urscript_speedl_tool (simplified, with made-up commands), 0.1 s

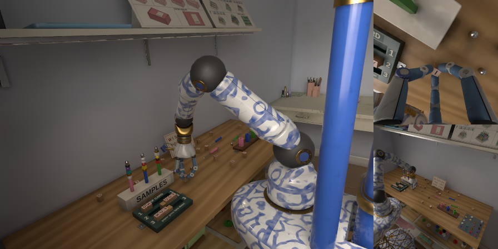R -53 511 844, -7 99 -8, 66 11 75, 15, tips 0 -15 144, 15 6 145, -15 6 145. Base. Camera 546, -3 32 95, 100 9 0

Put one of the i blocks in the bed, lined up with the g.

speedl(in_tool([0.000, -0.038, -0.157, 0.00, 0.00, 0.00]), a=5)
rq_move(255)
set_thumb([0.000, 0.000, 0.000])
set_index([0.000, 0.000, 0.000])
set_middle([0.000, 0.000, 0.000])
set_base([0.000, 0.000, 0.00])
